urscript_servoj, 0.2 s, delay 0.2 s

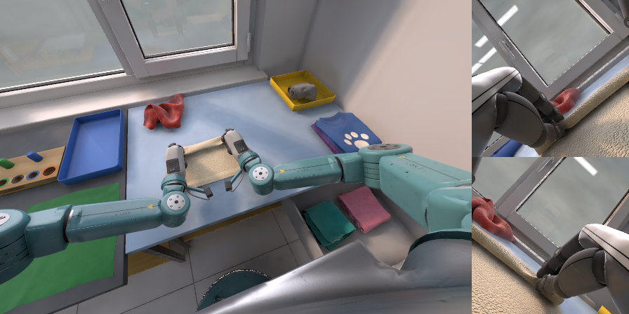R joints 58 40 -86 109 -43 -66 104, 594 -129 736, 72 9 -68, 68 4 73, 0, tips 16 40 125, 21 53 126, 4 52 126. L joints 77 20 -111 100 -30 -85 114, 594 31 736, 73 -9 -68, -68 3 -73, 0, tips 13 -36 124, 21 -50 125, 4 -52 126. Torso joints 163. Base. Head -20 54. Camera 203 -25 1204, 55 -20 -81, -34 -94 0
servoj([1.0062, 0.7061, -1.5042, 1.9024, -0.7493, -1.1568, 1.8117]) # right
rq_move(255) # right
set_thumb([0.016, 0.040, 0.125]) # right
set_index([0.021, 0.053, 0.126]) # right
set_middle([0.004, 0.052, 0.126]) # right
servoj([1.3472, 0.3540, -1.9298, 1.7530, -0.5258, -1.4781, 1.9874]) # left
rq_move(255) # left
set_thumb([0.013, -0.036, 0.124]) # left
set_index([0.021, -0.050, 0.125]) # left
set_middle([0.004, -0.052, 0.126]) # left
set_torso([0.163])
set_base([0.000, 0.000, 0.0000])
set_head([-0.3507, 0.9508])

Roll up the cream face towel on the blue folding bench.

servoj([1.0780, 0.7298, -1.4981, 1.9688, -0.4905, -1.1547, 1.6935]) # right
rq_move(230) # right
set_thumb([0.016, 0.032, 0.124]) # right
set_index([0.021, 0.065, 0.127]) # right
set_middle([0.004, 0.064, 0.126]) # right
servoj([1.3874, 0.3813, -1.8678, 1.8203, -0.3239, -1.4250, 1.8930]) # left
rq_move(233) # left
set_thumb([0.015, -0.031, 0.124]) # left
set_index([0.022, -0.062, 0.126]) # left
set_middle([0.004, -0.064, 0.126]) # left
